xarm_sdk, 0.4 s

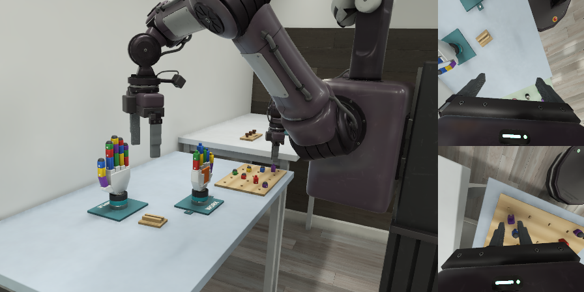R 456 -470 70, 1 0 -100, -57 82 0, 27. L 444 309 270, 0 0 -100, -91 41 0, 110. Base. Camera -105 860 466, 52 -82 -24, -84 -54 5
right.set_servo_cartesian([455.9, -470.4, 70.4, -179.8, 0.4, -145.5])
right.set_gripper_position(208)
left.set_servo_cartesian([443.6, 309.1, 270.5, -179.9, -0.2, -114.2])
left.set_gripper_position(850)
base.move(0.0, 0.0, 0.0)

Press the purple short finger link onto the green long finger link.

right.set_servo_cartesian([456.2, -468.6, 58.7, -179.9, 0.3, -144.5])
left.set_servo_cartesian([443.6, 309.3, 270.5, -179.9, -0.2, -114.2])
